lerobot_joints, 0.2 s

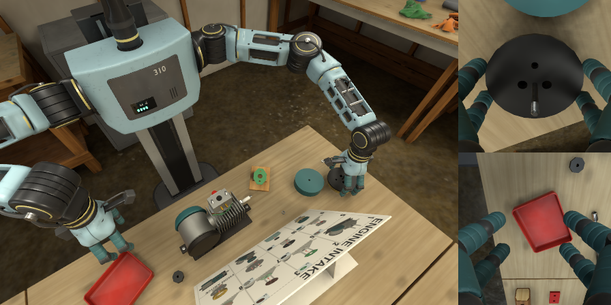R joints 126 62 -116 118 107 -88 52, 414 -243 217, 0 0 -100, 100 0 0, 54, tips 18 -35 131, 19 35 131, -19 34 131, -19 -35 131. L joints 87 51 -107 62 98 -72 -20, 556 409 33, 0 1 -100, -87 50 1, 88, tips 19 52 131, 19 -52 131, -19 -52 131, -19 52 131. Torso joints 653. Base. Camera 706 -87 723, -54 28 -79, 54 84 -7
{"right_j1.pos": 125.8, "right_j2.pos": 61.7, "right_j3.pos": -116.0, "right_j4.pos": 117.6, "right_j5.pos": 107.0, "right_j6.pos": -87.8, "right_j7.pos": 51.8, "right_grip.pos": 48, "right_thumb_x.pos": 18.4, "right_thumb_y.pos": -34.9, "right_thumb_z.pos": 131.0, "right_index_x.pos": 18.6, "right_index_y.pos": 34.9, "right_index_z.pos": 131.1, "right_middle_x.pos": -18.6, "right_middle_y.pos": 34.5, "right_middle_z.pos": 131.2, "right_ring_x.pos": -18.6, "right_ring_y.pos": -34.7, "right_ring_z.pos": 131.1, "left_j1.pos": 87.4, "left_j2.pos": 50.7, "left_j3.pos": -107.4, "left_j4.pos": 61.8, "left_j5.pos": 97.6, "left_j6.pos": -72.4, "left_j7.pos": -19.8, "left_grip.pos": 79, "left_thumb_x.pos": 18.9, "left_thumb_y.pos": 52.3, "left_thumb_z.pos": 131.5, "left_index_x.pos": 18.6, "left_index_y.pos": -52.3, "left_index_z.pos": 131.2, "left_middle_x.pos": -18.6, "left_middle_y.pos": -52.0, "left_middle_z.pos": 131.3, "left_ring_x.pos": -18.6, "left_ring_y.pos": 52.0, "left_ring_z.pos": 131.3, "t1.pos": 653.1, "forward.pos": 0.0, "left.pos": 0.0, "turn_left.pos": 0.0}

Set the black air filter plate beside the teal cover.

{"right_j1.pos": 123.8, "right_j2.pos": 50.9, "right_j3.pos": -114.1, "right_j4.pos": 115.3, "right_j5.pos": 109.8, "right_j6.pos": -83.9, "right_j7.pos": 58.8, "right_grip.pos": 48, "right_thumb_x.pos": 18.3, "right_thumb_y.pos": -35.1, "right_thumb_z.pos": 131.0, "right_index_x.pos": 18.6, "right_index_y.pos": 35.3, "right_index_z.pos": 131.2, "right_middle_x.pos": -18.6, "right_middle_y.pos": 34.9, "right_middle_z.pos": 131.2, "right_ring_x.pos": -18.6, "right_ring_y.pos": -35.1, "right_ring_z.pos": 131.2, "left_j1.pos": 89.5, "left_j2.pos": 51.3, "left_j3.pos": -108.7, "left_j4.pos": 63.0, "left_j5.pos": 98.3, "left_j6.pos": -73.1, "left_j7.pos": -19.4, "left_grip.pos": 90, "left_thumb_x.pos": 18.9, "left_thumb_y.pos": 58.4, "left_thumb_z.pos": 131.5, "left_index_x.pos": 18.6, "left_index_y.pos": -58.4, "left_index_z.pos": 131.2, "left_middle_x.pos": -18.6, "left_middle_y.pos": -58.5, "left_middle_z.pos": 131.3, "left_ring_x.pos": -18.6, "left_ring_y.pos": 58.4, "left_ring_z.pos": 131.3, "t1.pos": 654.0, "forward.pos": 0.1, "left.pos": 0.0, "turn_left.pos": 0.0}
